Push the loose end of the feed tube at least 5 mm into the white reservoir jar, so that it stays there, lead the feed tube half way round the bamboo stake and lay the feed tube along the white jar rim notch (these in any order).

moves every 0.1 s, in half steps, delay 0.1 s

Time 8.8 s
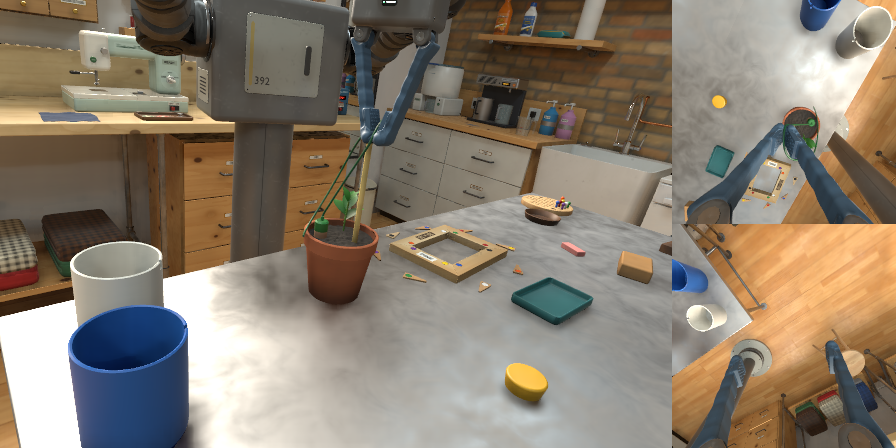C521 R371497350500600500404500471124e430460403 L513519377498600492419503559000e539462461

L509500499
hold
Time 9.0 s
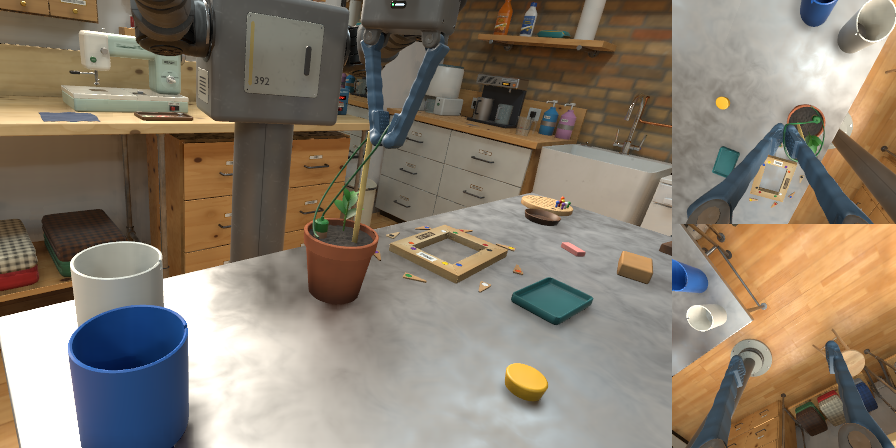C521 R371497350500600500404500471124e430460403 L515519377499600493421504561000e539463461

hold
hold
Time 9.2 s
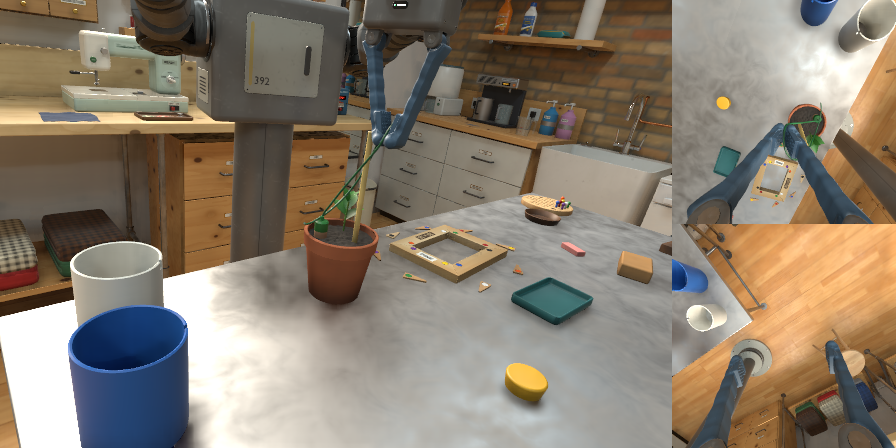C521 R371497350500600500404500471124e430460403 L515519377499600492421504561000e539463461

hold
L514516509504498499500
